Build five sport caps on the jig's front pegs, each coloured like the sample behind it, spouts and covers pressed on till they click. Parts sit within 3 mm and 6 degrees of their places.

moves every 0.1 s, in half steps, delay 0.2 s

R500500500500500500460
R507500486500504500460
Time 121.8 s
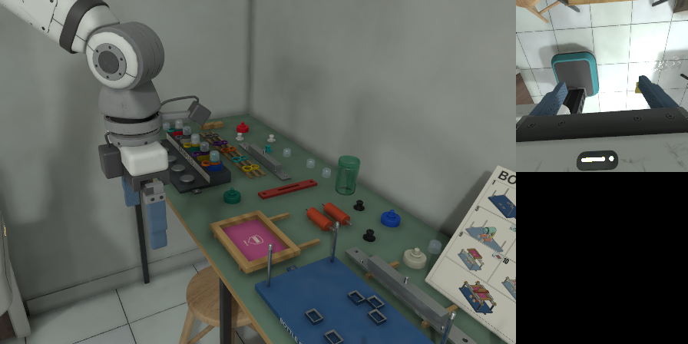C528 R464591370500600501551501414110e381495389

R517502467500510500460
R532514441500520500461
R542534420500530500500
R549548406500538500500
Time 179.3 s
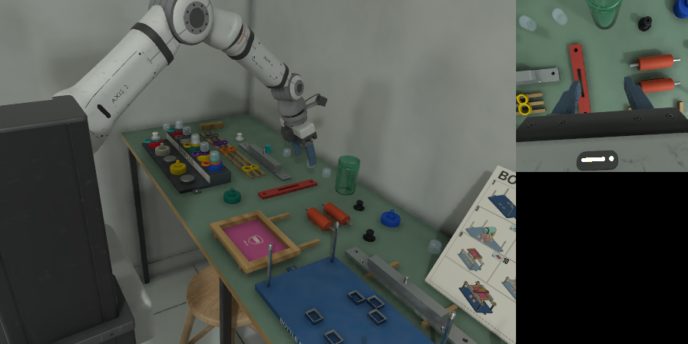C528 R547633514531594516545501411066e470533450

R620526437502502496500
R620532437502500496500
R617536440502500496500
R614544442502502496500
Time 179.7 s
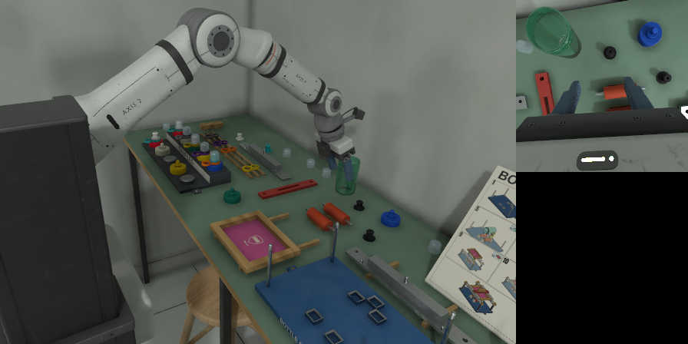C528 R571638501533593517544500410066e483544444

R606550449502502496500
R581554465
R550550481500500497500
R522530495
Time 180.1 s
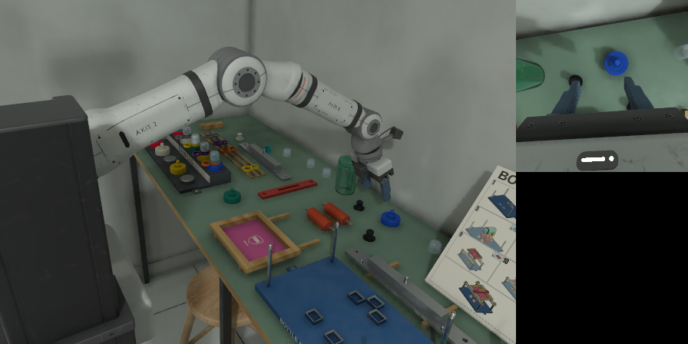C528 R593647489535592518544500410066e495563439

hold
R501498502
hold
hold
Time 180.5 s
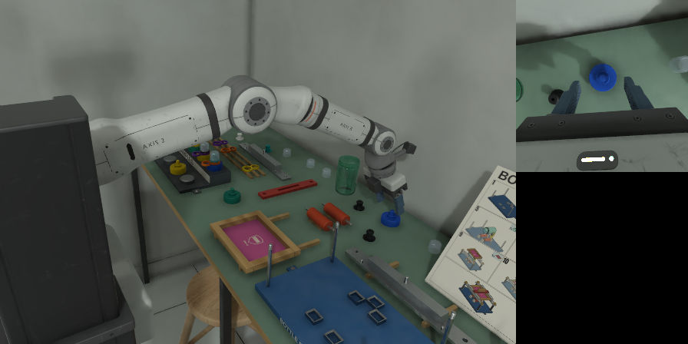C528 R598652488536592518544500410066e497568439

R505520503
R511540507
R514558507
R514552507502500499481
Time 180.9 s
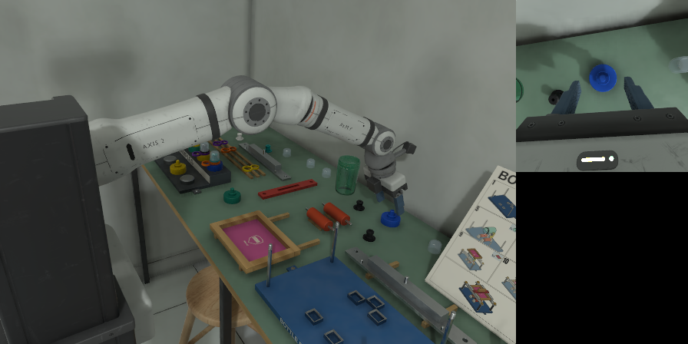C528 R598655488536592518544500410066e498573440

R508534503
R504516502
hold
hold
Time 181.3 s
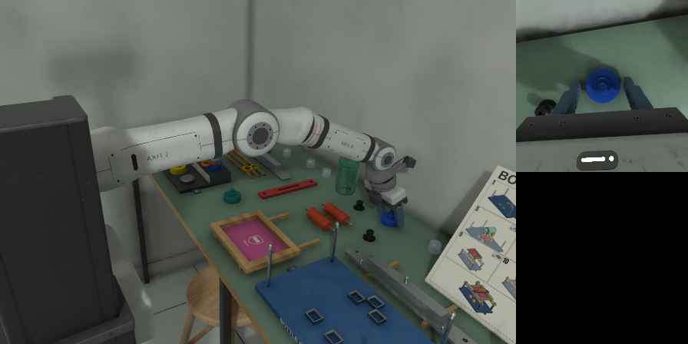C528 R601664489536591518544500410056e499582440

hold
hold
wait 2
R490478501
R477456501
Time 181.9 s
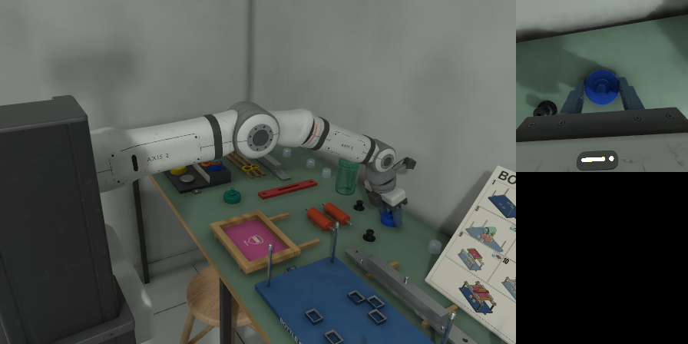C528 R601664489536591518544500410050e499582440

R451440508
R426446516
R401452526
R386456529498498501500
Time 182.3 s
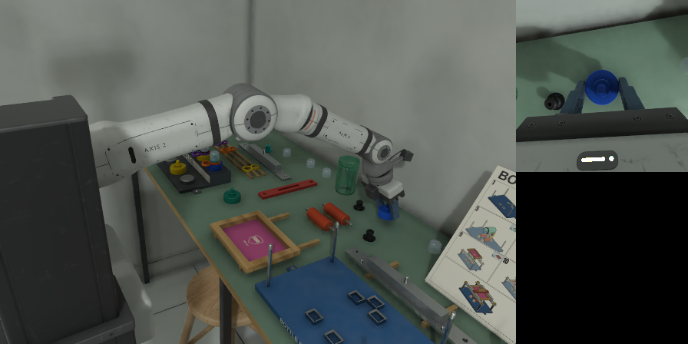C528 R594656490537591518544500410050e495563441

R378458533
R377464534
R375468536500498500500
R372472535
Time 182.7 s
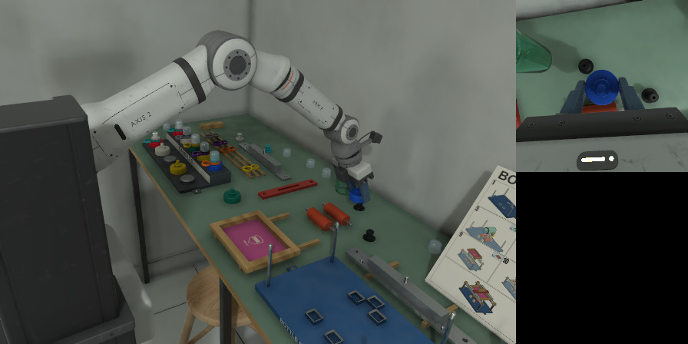C528 R572647497537591518544500410050e482541444

R372472535500498503500
R372476538500498503500
R373478540
R372482538498496501500
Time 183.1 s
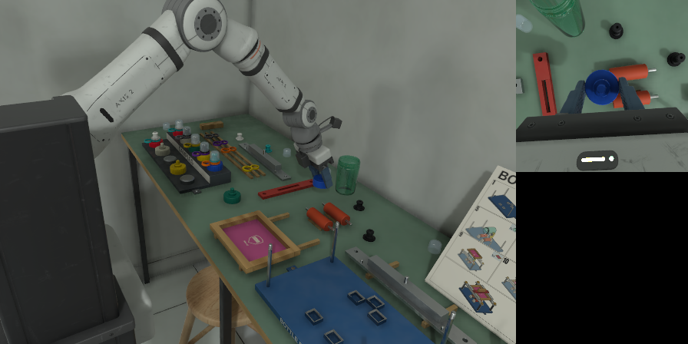C528 R546641504537591518545500411050e467528447

R374482537
R374486537501498502500
R372488538501498502500
R372492538
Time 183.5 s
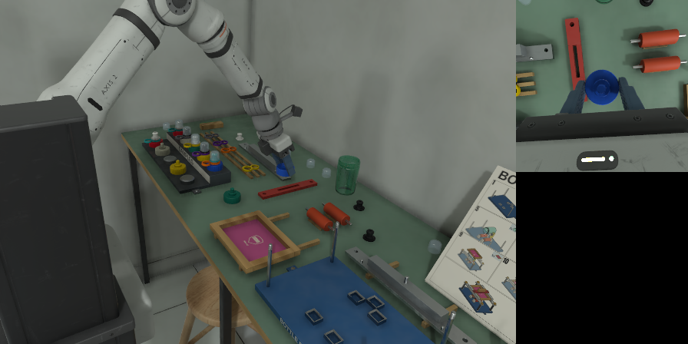C528 R521637512536591519547499412050e453519450

R373494540
R373498540500498503500
R372502538
R374508537
